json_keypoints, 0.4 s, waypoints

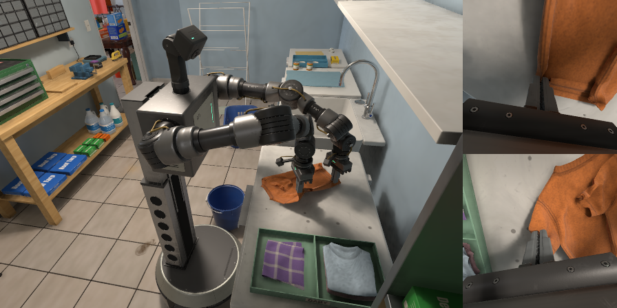R 522 -51 953, 0 0 -100, -37 93 0, 3. L 673 116 887, 1 -2 -100, -62 79 -2, 3. Base. Camera 498 -886 1713, -23 78 -58, 97 26 -4
{"right": {"points": [521.1, -50.2, 1073.0, 525.7, -61.1, 953.0, 517.4, -40.2, 952.9]}, "left": {"points": [671.2, 118.4, 1007.4, 665.5, 125.0, 887.2, 679.8, 106.8, 887.7]}, "base": [0.0, 0.0, 0.000]}

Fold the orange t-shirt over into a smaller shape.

{"right": {"points": [501.8, -25.5, 1080.9, 506.8, -35.8, 961.0, 500.3, -16.9, 960.8]}, "left": {"points": [661.2, 130.8, 1011.0, 659.1, 133.3, 890.4, 674.9, 113.1, 892.4]}}
